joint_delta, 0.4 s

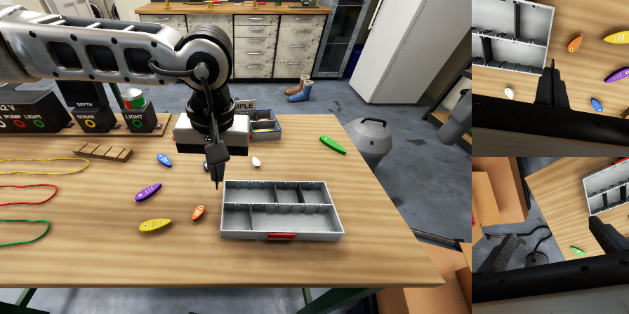R joints 131 67 -96 118 -60 110 -121, 321 -279 1088, 0 0 -100, 8 100 0, 110. L joints 104 30 -96 115 -79 86 -93, 359 70 939, 0 1 -100, -4 100 1, 1. Torso joints 349. Base. Head 6 45. Camera 121 9 1225, 71 8 -70, 11 -99 0

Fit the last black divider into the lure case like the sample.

R500500500500501500500500 L498303521420511487635499 B500500500 E499500
